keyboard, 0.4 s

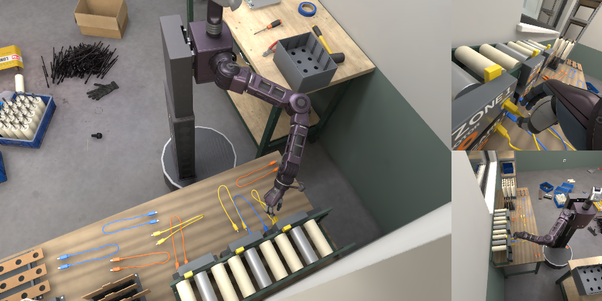R 310 1300 442, 23 92 -32, -81 0 -58, 19, tips 11 24 104, 20 55 105, 5 56 106, -8 35 49, -18 33 45. Base. Camera 2232, 7 87 49, 100 -8 0

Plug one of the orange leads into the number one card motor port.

> a14 f1 w27 i1 q14 ring 0 0 1 little 0 -1 2
